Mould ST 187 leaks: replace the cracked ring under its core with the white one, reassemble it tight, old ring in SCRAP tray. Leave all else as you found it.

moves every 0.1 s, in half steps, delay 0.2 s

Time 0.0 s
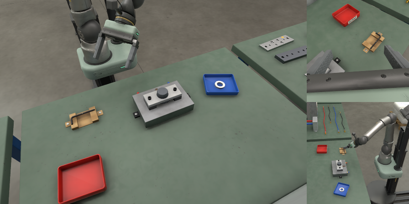C551 R463597374465561429408494540110e419526469

hold
R500500500500502497500
R502500501500506490460
R504500501501516473460
R508498499501528450460
R511496499502542431460
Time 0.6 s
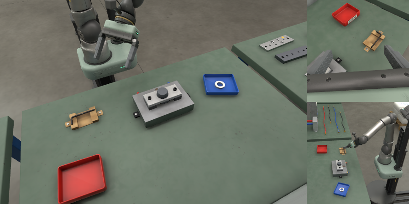C551 R463597374467565431411504545081e419526470

R516494499506554419460
R517496501510560417460
R517494501515566418483
R517492501520568422500
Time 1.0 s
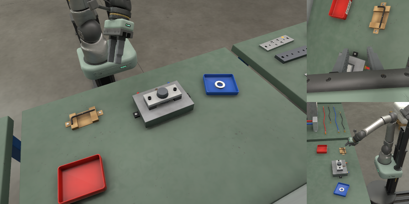C551 R466596374485581443449543575029e415526472

R517492501524570425500
R519492502531572430500
R519492502535574434500
R516492502538570441500
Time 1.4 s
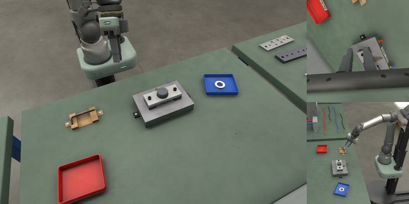C551 R470595374509591460522538590021e414526471

R513492503538562451500
R512494501528544466500
R507498500516524482500
R504498501509510492500
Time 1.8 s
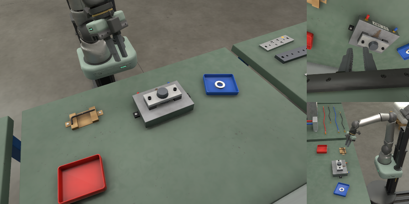C551 R473593374529592475568499573021e416526469

hold
hold
hold
R501504498502504501500
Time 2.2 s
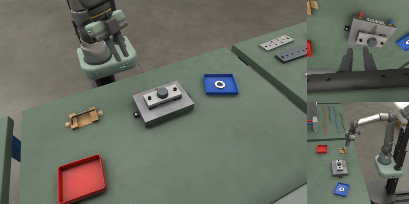C551 R474593374531592477571493570021e416526468

R505510496506514499500
R516522489517538498500
R525536484527560498500
R533550477531580499500
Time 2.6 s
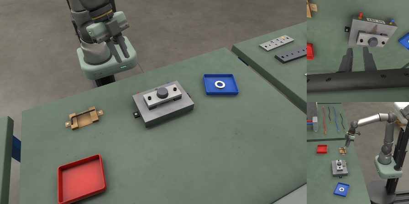C551 R475595373529593478581489558021e418526466

R535554477533592500500
R538556476532598502500
R537556475529600505500
R537556475525602507500
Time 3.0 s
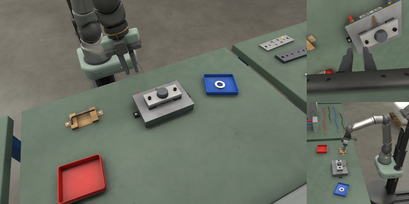C551 R483607368517598487598482493021e430529453

R537556475524602508500e579536450
R534550478518602509500
R529542482513600510500
R517532488508594506500
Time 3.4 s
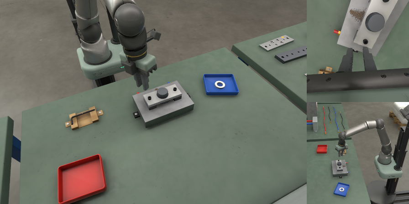C551 R491619362504600497565495424021e446537441

R509526494503584502500
R504524498500560500500
R500524500500534500500
R498518499500516500500
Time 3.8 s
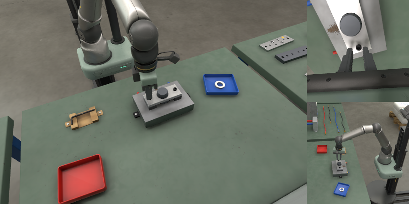C551 R493625361500600500509500400021e454541438

R500508500
hold
R500500500
hold
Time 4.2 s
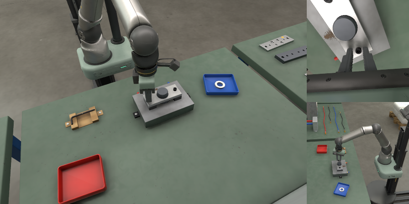C551 R493627361500600500502500400021e455542438

hold
R503500500
R504500498500500500479
hold
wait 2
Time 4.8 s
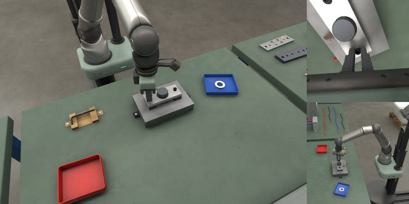C551 R494627360500600500502500400012e455542438

R502500501500492500500
R502502501500458500500
R502502501500420500500
R502502501500396500500
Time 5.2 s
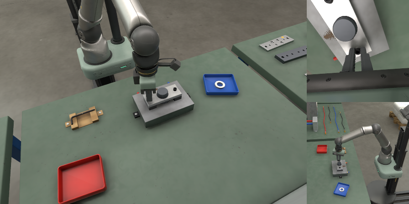C551 R494627360500600499515500401011e454542437

R502502501500386500500
R502502501502382501500
R502502501502382501500
R502502501502382501500
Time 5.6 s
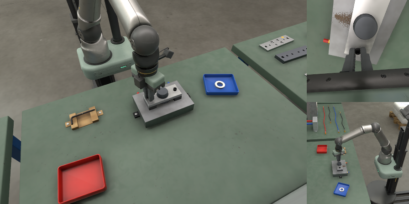C551 R494627360500600499583500444011e450541435

R502502501500380500500
R502502501500382500500
R499502502502382501500
R499504502502382501500
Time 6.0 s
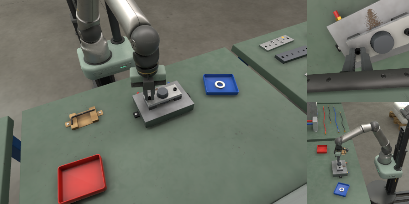C551 R494627360500600499595501530011e446541432

R499504502502382501500
R499504502502382501500
R499504502502382501500
R499504502502382501500
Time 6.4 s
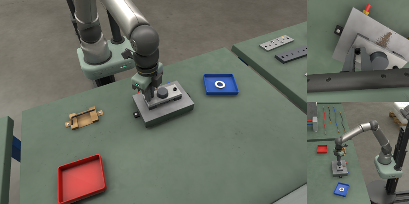C551 R494627360500600499536501593011e442541429

R500504500500382500500
R500504500500384500500
R500504500500384500500
R500504500500390500500
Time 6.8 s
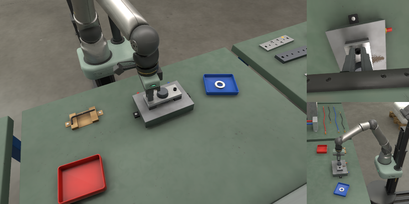C551 R494627360500600499450501586011e438541426

R500504500500406500510
R500504500500444500500
R498504499500480500500
hold
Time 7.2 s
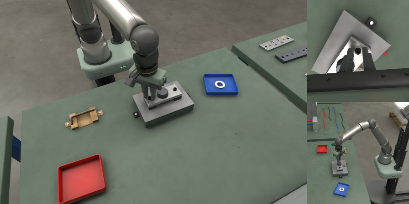C551 R494628360500600500407500537021e435542424

R500500500500508500500
R500500500500542500500
R500500500500580500500
R500500500500602500500
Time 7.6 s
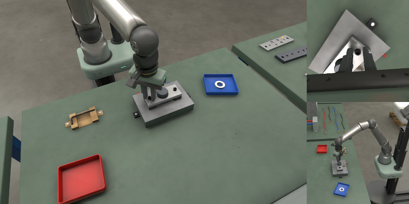C551 R494628360500600500412500548021e435542424

R500500500500612500500
R500500500500616500500
R500500500500618500500
R500500500500618500500
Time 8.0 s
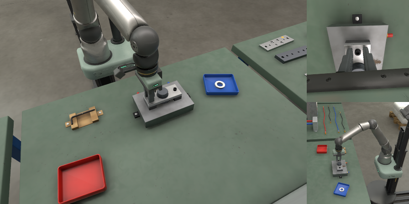C551 R494628360500600499476501597021e439541427

R500500500500618500500
R500500500500618500500
R500500500500618500500
R500500500500616500500
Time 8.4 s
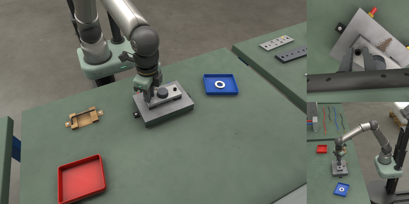C551 R494628360500600500561501579021e443541430

R500500500498618499500
R500500500498618499500
R500500500501616498500
R500500500501616498500
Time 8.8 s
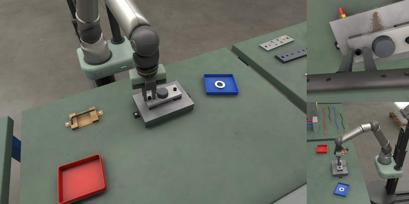C551 R494628360500600499600500502021e447541433

R500500500500618500500
R502500501500618500500
R501500498500616500500
R500500500500608500500
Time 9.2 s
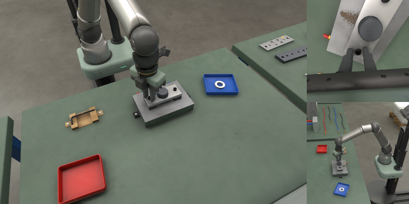C551 R494628360500600500564500423021e451541435

R500500500500594500500
R500500500500558500500
hold
hold
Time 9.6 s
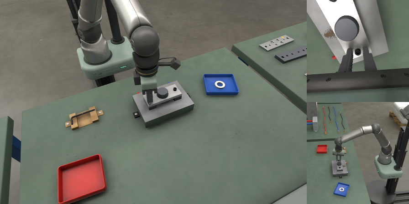C551 R494628360500600500503500400021e454542437

hold
R500500500500500500479
hold
hold
hold
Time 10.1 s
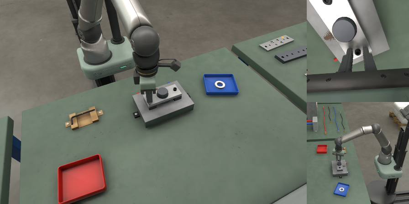C551 R494628360500600500502500400012e454542437

R500500500500478500500
R500500500500438500500
R500500500500406500500
R500500500500392500500
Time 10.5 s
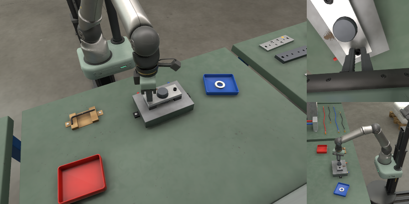C551 R494628360500600500515500401011e453542436

R500500500500386500500
R500500500500382500500
R500502500500382500500
R500502500500384500500e488498493
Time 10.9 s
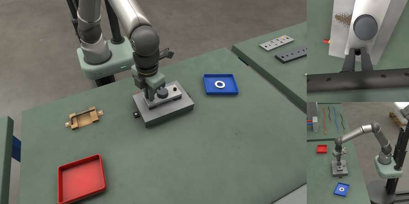C551 R494627360500600500583500445011e449541434

R500502500500382500500
R500502500500382500500
R500502500500382500500
R500502500500384500500
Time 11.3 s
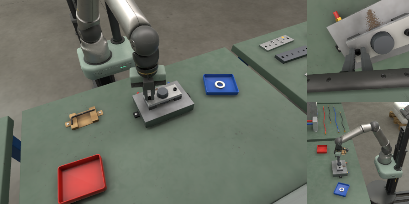C551 R494627360500600500595500531011e445541432

R500502500500384500500
R500502500499382502500
R500502500499382502500
R502502501500382500500
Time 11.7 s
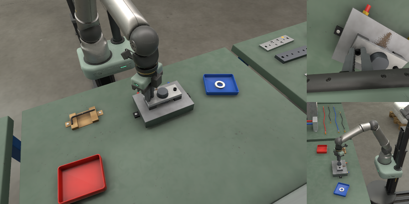C551 R494627360500600500536500593011e441541429

R502502501500382500500
R502502501500382500500
R502502501500388500500
R502502501500396500500
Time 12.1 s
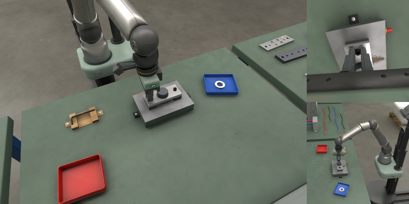C551 R494627360500600499449501586011e437541426

R502502501500422500510
R502502501500464500500
hold
R500500500500500500500
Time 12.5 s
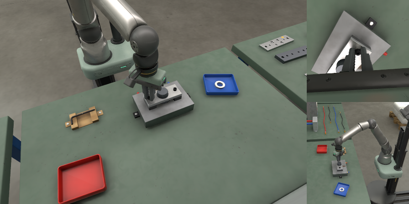C551 R494627360500600499407500537022e435542424

R500500500500522500500
R500500500500562500500
R500500500500594500500
R500500500500610500500
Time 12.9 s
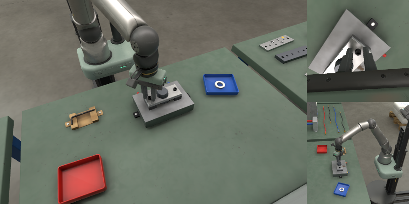C551 R494628360500600499412500548021e436542425

R500500500500614500500
R500498500500616500500
R500498500500618500500
R498500499500618500500
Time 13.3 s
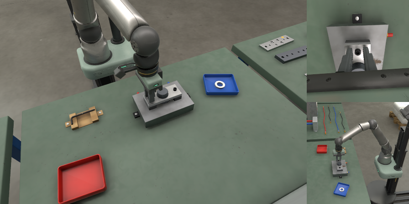C551 R494628360500600499476500597021e440541428

R500500500501618498500
R500500500498618499500
R500500500500616500500
R500500500500616500500
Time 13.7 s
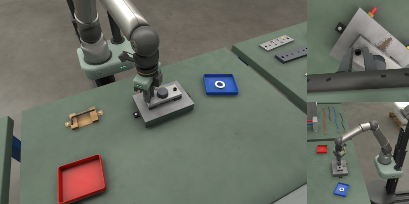C551 R494627360500600500561500579021e444541431

R498502499500618500500
R500500500500618500500
R500500500500618500500
R500500500498618499500
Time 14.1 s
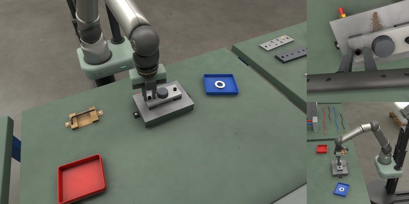C551 R494628360500600500600500502021e448541433

R500500500498616499500
R500500500501616498500
R500500500501612498500
R500500500500604500500
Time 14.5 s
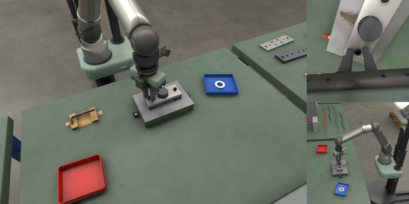C551 R494628360500600499564500423021e452541436

R500500500500578500500
R500500500500536500500
hold
hold
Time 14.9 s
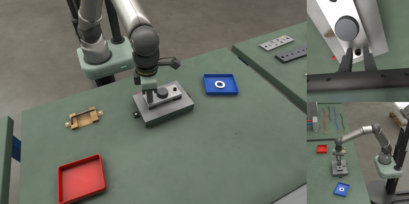C551 R494627360500600500503500400021e454542437

R500500500500500500500
hold
hold
R500500500500500500479
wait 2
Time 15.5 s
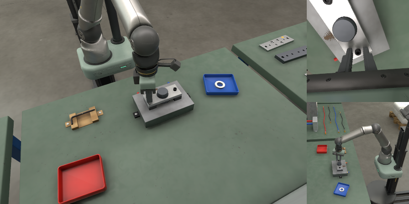C551 R494627360500600500502500400021e454542437

hold
R500500500500478500500
R500500500500438500500
R500502500500406500500
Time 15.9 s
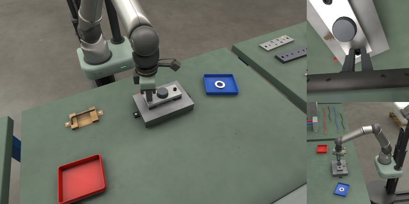C551 R494627360500600500504500400012e454542437

R500502500500392500500
R500502500500386500500
R500502500500382500500
R500502500500382500500
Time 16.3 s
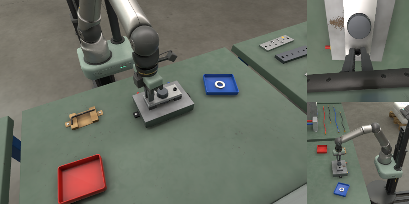C551 R494627360500600500569500428012e450541435

R500502500499382502500
R500502500499384502500
R500502500500384500500
R500502500502382501500
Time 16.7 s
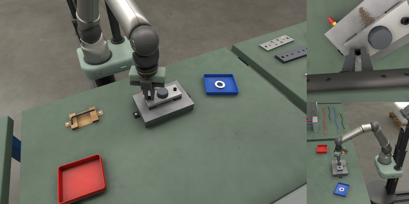C551 R494627360500600499600500509012e446541432

R500502500502382501500
R500502500500382500500
R500502500500382500500
R500502500500382500500
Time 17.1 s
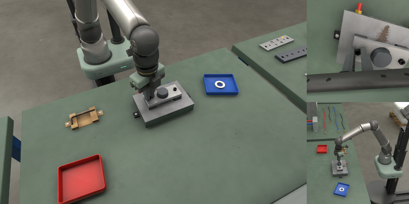C551 R494627360500600500556500583012e442541429

R500502500500384500500e489502491
R500502500499384502500
R500502500499382502500
R500502500500386500500
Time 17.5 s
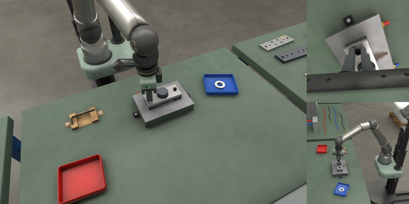C551 R494627360500600500470500595012e439541427

R500502500500396500500
R500502500500424500510
R500502500500464500500
hold
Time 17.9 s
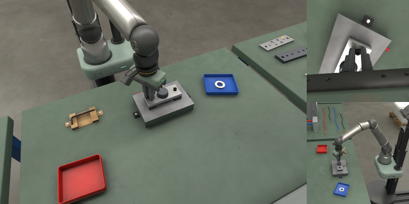C551 R494627360500600499410500544014e435542424

hold
R500500500500522500500
R500500500500562500500
R500500500500594500500
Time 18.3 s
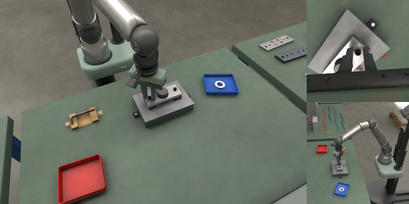C551 R494628360500600499407500538022e435542424

R502500501500610500500
R500500500500616500500
R500500500500616500500
R500500500501616498500
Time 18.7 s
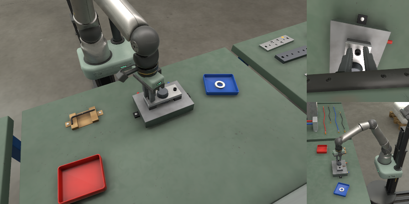C551 R494628360500600499455500590022e439541427

R500500500500618500500
R500500500500618500500
R502500501498618499500
R500500500500618500500
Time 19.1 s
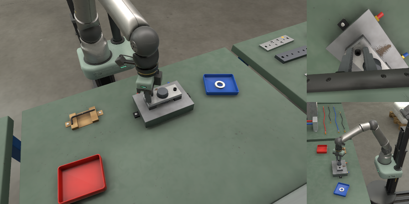C551 R494628360500600500542500591022e443541430

R500500500500616500500
R500500500500616500500
R500498500500618500500
R500500500500618500500
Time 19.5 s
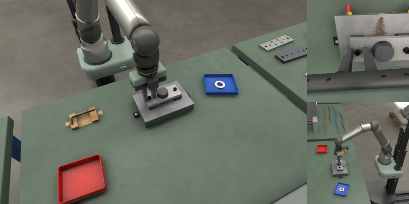C551 R494628360500600500597501525022e447541433

R500502500498618499500
R500500500498618499500
R500500500501616498500
R500500500501612498500
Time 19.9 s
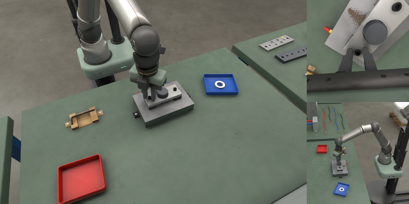C551 R494628360500600499579500439022e451541435

R500500500500604500500
R500500500500576500500
R500500500500536500500
hold
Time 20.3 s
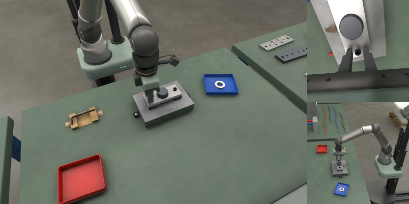C551 R494628360500600500511500401022e454542437

hold
hold
R500500500500500500479
hold
R500500500
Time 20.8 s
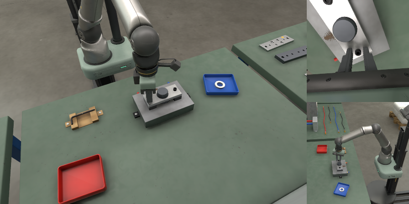C551 R494627360500600500502500400022e455542437

hold
R500500500500478500500
R500500500500438500500
R500500500500406500500
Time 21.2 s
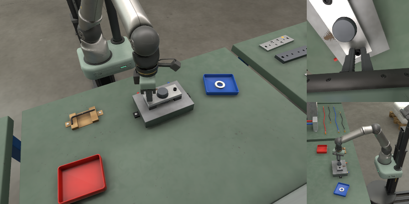C551 R494627360500600500504500400012e454542437

R500500500500392500500
R500500500500386500500
R500500500500384500500
R500500500500382500500
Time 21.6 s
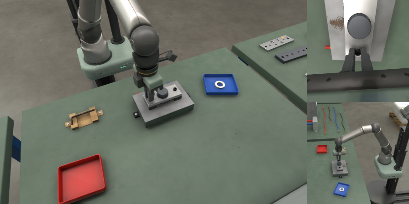C551 R494627360500600500569500428012e450541435

R500500500499382502500
R500502500499382502500
R500502500500382500500
R500502500502382501500
